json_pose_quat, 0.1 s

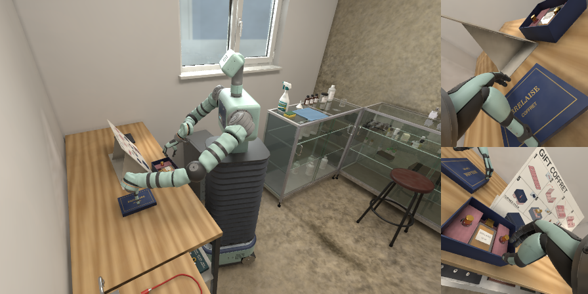R 388 -53 97, 8 0 -100, 100 6 8, 24, tips 13 21 105, 18 58 105, 4 58 105. L 568 234 47, 0 0 -100, -35 94 0, 81, tips 12 27 94, 19 -102 96, 2 -101 97. Base. Camera 345 1128 864, -20 -83 -51, -98 20 5
{"right": {"position": [0.388, -0.053, 0.097], "rotation": [0.028, 0.685, 0.728, 0.026], "gripper": 0.024, "thumb": [0.013, 0.021, 0.105], "index": [0.018, 0.058, 0.105], "middle": [0.004, 0.058, 0.105]}, "left": {"position": [0.568, 0.234, 0.047], "rotation": [0.000, 0.177, -0.984, -0.001], "gripper": 0.081, "thumb": [0.012, 0.027, 0.094], "index": [0.019, -0.102, 0.096], "middle": [0.002, -0.101, 0.097]}, "base": [0.000, 0.000, 0.000]}

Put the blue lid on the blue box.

{"right": {"rotation": [0.029, 0.685, 0.728, 0.026], "index": [0.018, 0.059, 0.105], "middle": [0.004, 0.057, 0.105]}, "left": {"thumb": [0.013, 0.031, 0.089], "index": [0.018, -0.110, 0.089], "middle": [0.004, -0.111, 0.091]}}
